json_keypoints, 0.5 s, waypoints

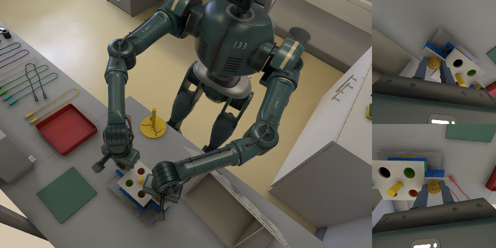R 595 -62 131, 0 1 -100, 15 -99 -1, 30. L 610 110 133, 0 -2 -100, 29 -96 2, 30. Base. Camera 816 209 941, -52 -20 -83, -54 83 14
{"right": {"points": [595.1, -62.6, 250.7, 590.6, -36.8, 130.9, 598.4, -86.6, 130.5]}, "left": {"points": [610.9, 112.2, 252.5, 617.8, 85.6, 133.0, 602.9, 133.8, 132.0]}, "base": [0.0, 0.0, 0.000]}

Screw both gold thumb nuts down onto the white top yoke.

{"right": {"points": [595.2, -64.0, 250.7, 599.7, -30.5, 131.0, 589.3, -95.0, 130.5]}, "left": {"points": [609.3, 112.8, 252.5, 609.7, 77.1, 133.4, 610.8, 142.5, 131.7]}, "base": [-0.2, -0.1, 0.000]}
